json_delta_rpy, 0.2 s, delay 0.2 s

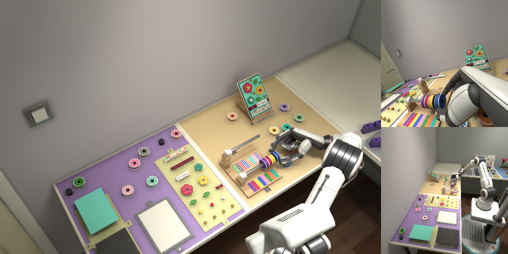R 472 -260 863, -2 87 -49, 97 14 20, 25, tips 21 34 176, 22 96 178, 9 64 89, -14 60 80, -31 59 72. Base. Camera -205 461 2147, 58 -27 -77, -43 -90 0

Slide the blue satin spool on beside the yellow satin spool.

{"arm": {"position": {"x": -1.2, "y": 9.4, "z": 0.2}, "grip": 0.20, "thumb": {"thumb_x": 0.0, "thumb_y": -3.0, "thumb_z": 0.0}, "index": {"index_x": 0.0, "index_y": 3.2, "index_z": 0.1}, "ring": {"ring_x": 0.0, "ring_y": -1.8, "ring_z": 0.9}}}
